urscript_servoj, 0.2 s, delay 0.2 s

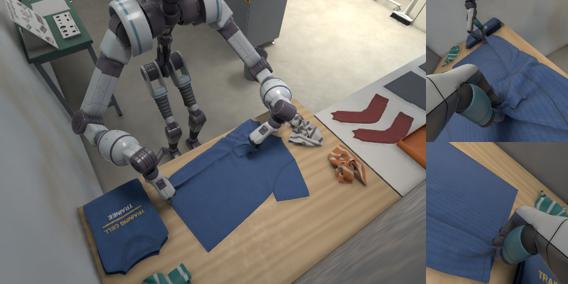R joints 31 45 -8 110 42 -83 16, 624 -401 838, -20 -1 -98, 98 7 -20, 0, tips 19 55 153, 32 63 155, 6 61 153. L joints 53 27 -30 97 70 -88 -52, 663 99 845, 0 0 -100, -3 100 0, 0, tips 20 -44 154, 28 -65 155, 5 -64 155. Torso joints 490. Base. Camera 1143 -495 1971, -46 32 -83, 57 82 0
servoj([0.5411, 0.7920, -0.1318, 1.9181, 0.7310, -1.4535, 0.2732]) # right
rq_move(255) # right
set_thumb([0.019, 0.055, 0.153]) # right
set_index([0.032, 0.063, 0.155]) # right
set_middle([0.006, 0.061, 0.153]) # right
servoj([0.9194, 0.4771, -0.5154, 1.6855, 1.2182, -1.5369, -0.9083]) # left
rq_move(254) # left
set_thumb([0.020, -0.044, 0.154]) # left
set_index([0.028, -0.065, 0.155]) # left
set_middle([0.005, -0.064, 0.155]) # left
set_torso([0.490])
set_base([0.000, 0.000, 0.0000])

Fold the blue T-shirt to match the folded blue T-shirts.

servoj([0.5553, 0.7858, -0.1412, 1.8988, 0.7273, -1.4480, 0.2659]) # right
rq_move(254) # right
set_thumb([0.025, 0.081, 0.141]) # right
set_index([0.028, 0.042, 0.145]) # right
set_middle([0.007, 0.055, 0.150]) # right
servoj([0.9332, 0.4753, -0.5141, 1.6444, 1.2234, -1.5333, -0.9389]) # left
rq_move(255) # left
set_thumb([0.025, -0.078, 0.141]) # left
set_index([0.029, -0.041, 0.146]) # left
set_middle([0.006, -0.055, 0.150]) # left
